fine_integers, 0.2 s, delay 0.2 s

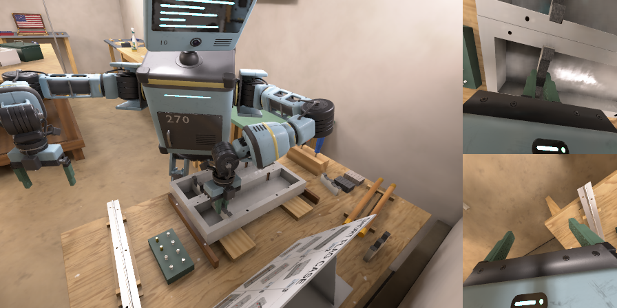R 436 -381 158, 1 0 -100, -17 99 0, 110. L 432 144 71, 0 -1 -100, -58 81 -1, 14. Base. Camera 982 138 643, -84 4 -54, 1 100 6
43615,-38103,15800,-2694,31234,-25,11000,43153,14391,7060,9531,-29852,164,1429,0,0,0

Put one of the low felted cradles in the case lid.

43612,-38103,15816,-2695,31230,-25,11000,43151,14376,5881,9541,-29859,190,0,2,-19,0
